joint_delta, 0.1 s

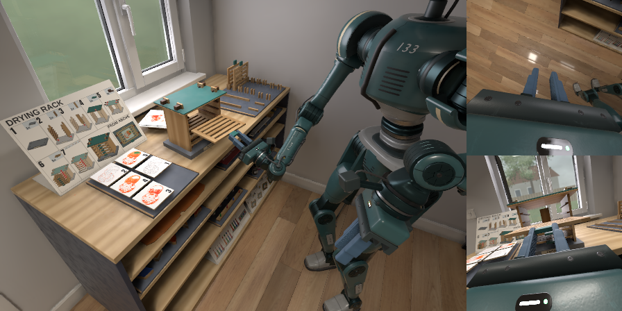R joints 23 6 -57 63 -84 -102 -75, 506 -197 117, 60 -72 34, -77 -64 0, 31. L joints 103 93 -106 125 -106 67 5, 404 398 228, 42 0 -91, -46 -87 -21, 24. Torso joints 479. Base. Camera 641 636 654, -12 -79 -60, -99 16 -2

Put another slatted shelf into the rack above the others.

R507497503486500501505469 B500500500
